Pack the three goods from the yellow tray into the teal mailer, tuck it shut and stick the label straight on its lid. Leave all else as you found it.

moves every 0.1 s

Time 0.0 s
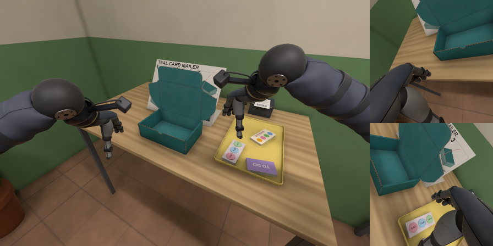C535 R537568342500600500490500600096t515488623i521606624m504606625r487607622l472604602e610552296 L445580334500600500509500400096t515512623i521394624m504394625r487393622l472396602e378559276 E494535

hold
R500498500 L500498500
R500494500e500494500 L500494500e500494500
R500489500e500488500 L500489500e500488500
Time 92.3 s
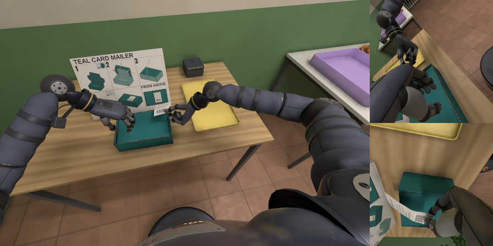C554 R479624350404518521510594469000t515542623i517552625m506545563r490542556l478542551e594581312 L441616326501600500401501487026t515474624i521433626m504433625r487432621l473430609e385594258 E485554

R483499491498500500500 L499501522
R485497491499498500500e487521497 L500500513
R486497492e480550483 L499499512
R492501496499500499500e477558474 L498500512
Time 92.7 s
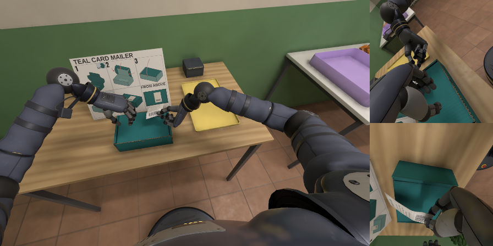C554 R473623347403518519511594468000t515542623i517552625m506545563r490542556l478542551e586592311 L441616333500600500401500486026t515474624i521433626m504433625r487432621l473430609e388593264 E485554

R494503498498502499500e478544478 L498501513500499500500
R492501497e479531484 L499500513
R491500496499501500500e479523488 L499500512
R488500495499500500500e477521489 L499500514
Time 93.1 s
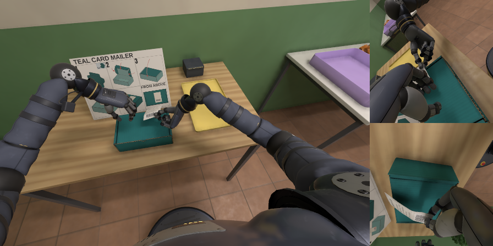C554 R469623346404519520512593465000t515542623i517552625m506545563r490542556l478542551e577607303 L440616338500600500401500486026t515474624i521433626m504433625r487432621l473430609e390592268 E485554

R475499488497500499500e456530482 L499501530501499500500
R463499483496500499500e437534475 L500504547501498500500
R472500487497500499500e453521482 L516509543500498500500
R489500495 L533513527
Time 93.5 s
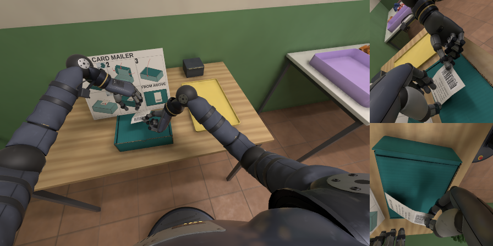C554 R459623340404522518513591461000t515542623i517552625m506545563r490542556l478542551e558619294 L445619355501600499401500483026t515474624i521433626m504433625r487432621l473430609e401587279 E485554

L529509513
L513503504
hold
hold
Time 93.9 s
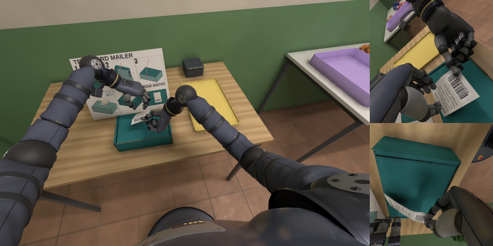C554 R458623340404521518513591461000t515542623i517552625m506545563r490542556l478542551e557619295 L450621357500600500401500483026t515474624i521433626m504433625r487432621l473430609e405588283 E485554

hold
hold
L502499500
R501500500
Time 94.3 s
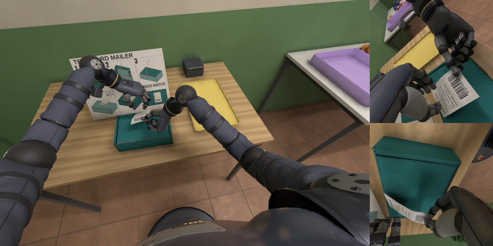C554 R458623340404521518513591461000t515542623i517552625m506545563r490542556l478542551e556619295 L450621357500600500401500483026t515474624i521433626m504433625r487432621l473430609e405588282 E485554

hold
hold
hold
R500505500500501500500 L501509500
